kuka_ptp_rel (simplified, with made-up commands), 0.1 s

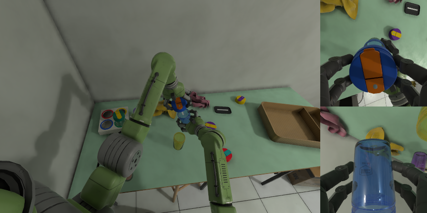R joints -7 -21 42 88 38 -60 -122, 614 -62 195, 79 38 -48, -58 73 -37, 54, tips 19 -35 146, 18 34 146, -18 35 146, -18 -37 146. L joints -17 9 88 26 60 -131 166, 585 -12 336, 22 -29 -93, 8 -94 32, 61, tips 19 37 146, 18 -40 146, -18 -37 146, -18 36 146. Torso joints 743. Base. Camera 114 11 810, 68 10 -73, 14 -99 0

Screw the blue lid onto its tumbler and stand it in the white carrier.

R: PTP_REL {A1 -0.65, A2 -0.79, A3 1.66, A4 0.20, A5 -0.64, A6 -0.98, A7 1.48}
R: GRIP(38.8)
L: PTP_REL {A1 -1.67, A2 -1.93, A3 -1.20, A4 2.94, A5 -4.37, A6 2.56, A7 -0.38}
L: GRIP(45.8)
L: SET_index({index_x 0.0, index_y 0.0, index_z 1.0})
